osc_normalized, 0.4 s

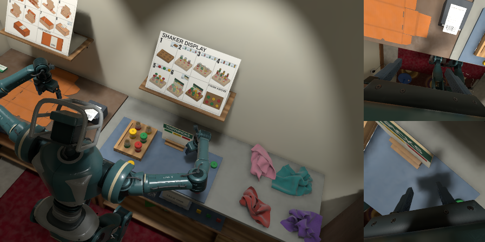R 515 -393 94, 16 22 -96, 79 -61 -1, 58. L 332 361 302, 0 0 -100, 0 -100 0, 110. Base. Camera -507 -572 1566, 62 16 -77, 39 -91 12

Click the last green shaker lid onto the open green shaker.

[0.079, -0.549, -0.095, 0.005, -0.004, 0.117, -0.06, 0.000, 0.000, 0.000, 0.000, 0.000, 0.000, -1.00, 0.000, 0.000, 0.000]
